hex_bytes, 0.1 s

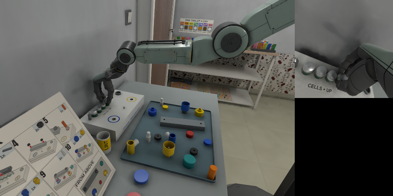R -178 404 704, 0 100 0, -83 0 55, 17, tips 20 36 149, 31 71 151, 8 73 150, -14 52 68. Base. Camera 1291, 2 49 87, 100 -4 0

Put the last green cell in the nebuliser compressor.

800802815800800800FB5800800800800800800800800800800800800800800800
